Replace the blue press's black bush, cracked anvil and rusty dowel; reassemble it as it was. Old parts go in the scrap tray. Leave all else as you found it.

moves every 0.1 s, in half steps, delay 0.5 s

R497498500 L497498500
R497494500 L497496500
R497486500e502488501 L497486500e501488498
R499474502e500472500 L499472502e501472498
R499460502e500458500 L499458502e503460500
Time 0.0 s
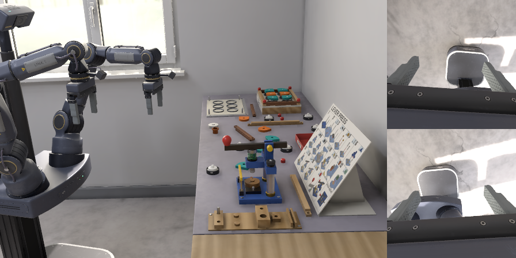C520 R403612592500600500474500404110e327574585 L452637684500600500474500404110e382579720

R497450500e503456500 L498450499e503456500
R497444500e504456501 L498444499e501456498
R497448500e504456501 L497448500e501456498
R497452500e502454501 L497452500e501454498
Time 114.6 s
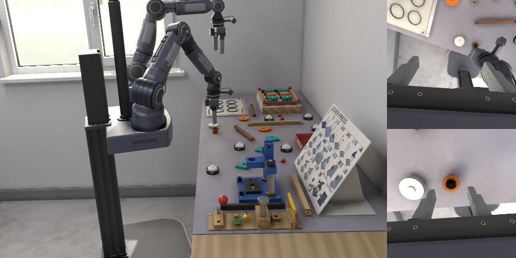C520 R518680763500600500497500400054e479561731 L527597802500600500523500403110e449539800

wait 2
R500516497
R501534498
R501544498
R501538498
R497534498
R498528499
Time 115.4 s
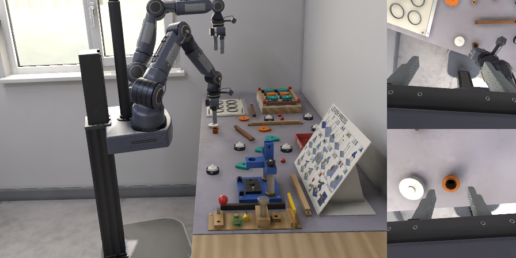C520 R518681763500600500498500400054e480562731 L527597802500600500523500403110e449539800

R497518498
R500504497500502500500
hold
R498498499500500500460
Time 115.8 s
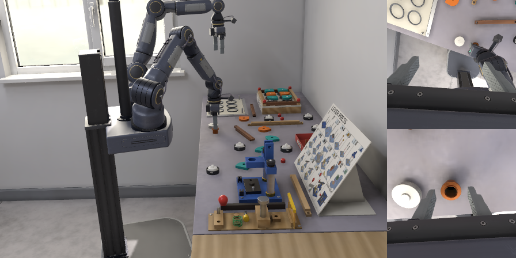C520 R519688763500600500497500400054e482566734 L527597802500600500523500403110e449539800

R498498499500500500460
R498498499500500500460
R500498497500500500460
R500500497500500500490
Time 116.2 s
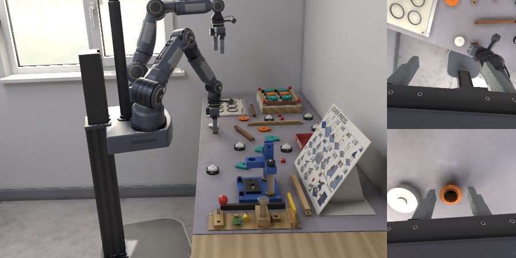C520 R518692763500600500497500400054e483569735 L527597802500600500523500403110e449539800

R500498497500500500490
R498498499501500498490
hold
hold
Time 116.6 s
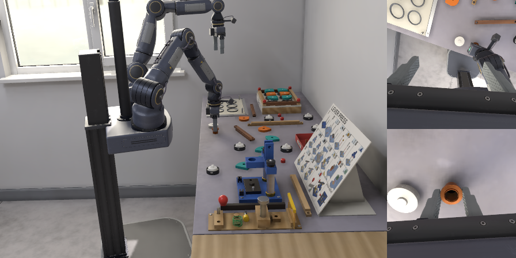C520 R518692763500600500497500400036e483569735 L527597802500600500523500403110e449539800

hold
hold
hold
R500478497
R501458496
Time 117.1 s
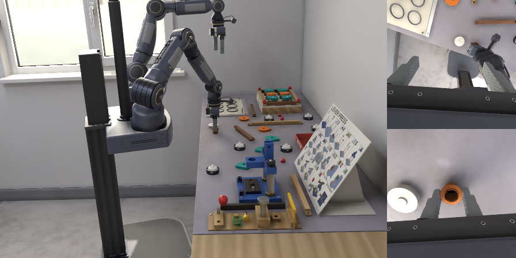C520 R518692763500600500497500400036e483569735 L527597802500600500523500403110e449539800

R507444490500498500500
R516444479499496502500
R537446460500492500500
R554448445500490500500
R550458447500492500500
R536468462500494500500
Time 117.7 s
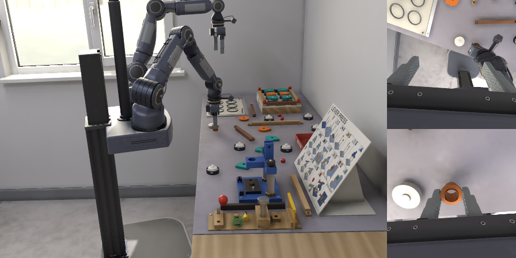C520 R519686763501600500497500400036e482566734 L527597802500600500523500403110e449539800

R518480479500496500500
R507492490
hold
hold
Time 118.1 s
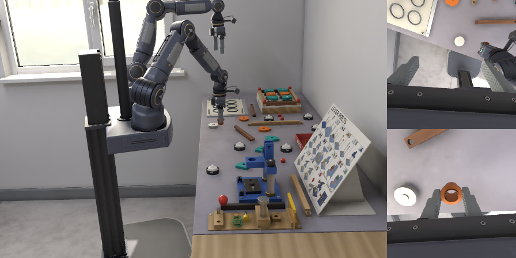C520 R527676755500600500503500400036e484559726 L527597802500600500523500403110e449539800

hold
hold
R496498499
hold
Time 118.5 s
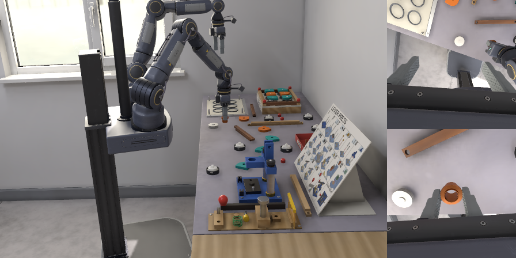C520 R531673751500600500505500400036e486557721 L527597802500600500523500403110e449539800

R497498500
hold
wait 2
B500498499
B498490496
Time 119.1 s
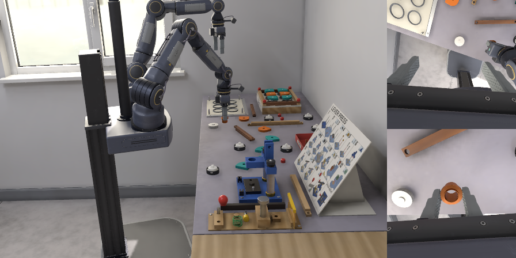C520 R530673751500600500505500400036e486557721 L527597802500600500523500403110e449539800

B496479491
B493468486
B491458482
B489449478
B487442475
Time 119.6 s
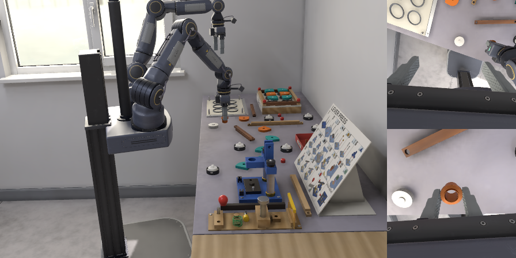C520 R531673751500600500505500400036e486557721 L528597802500600500523500403110e449539799

B486436473
B485431471
B485430470
B484431469
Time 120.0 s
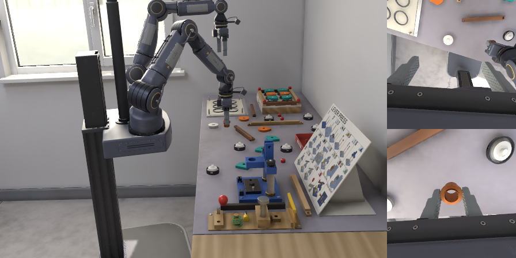C520 R532673732500600500500500400036e487557706 L531597782500600500519500402110e452539786

B485434471
B486438473
B488444476
B489449478
